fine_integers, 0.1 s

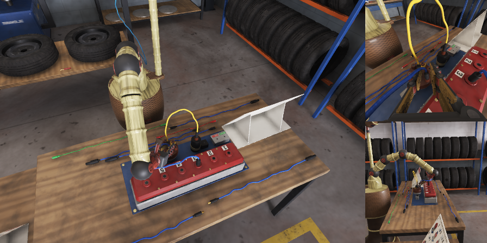R 602 -6 184, -55 61 -57, 74 67 1, 22. Base. Camera 1163 -217 1059, -59 30 -75, 44 90 1
60200,-599,18354,-8982,-20346,-4778,2232,0,0,0

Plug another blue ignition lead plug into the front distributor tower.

60522,-695,18380,-8909,-20431,-4719,2232,-4,-9,-2
